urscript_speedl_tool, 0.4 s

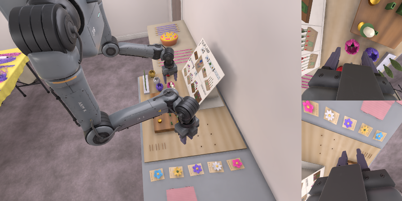R 66 717 428, 0 100 0, -81 0 -58, 29. L 27 834 974, 0 100 0, -97 0 -25, 65. Base. Camera 928, -10 72 69, 99 13 0

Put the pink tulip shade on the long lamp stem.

speedl(in_tool([0.000, 0.000, 0.000, 0.00, 0.00, 0.00]), a=5) # right
rq_move(175) # right
speedl(in_tool([0.005, -0.001, 0.104, 0.00, 0.00, -0.02]), a=5) # left
rq_move(79) # left
set_base([0.000, 0.000, 0.000])
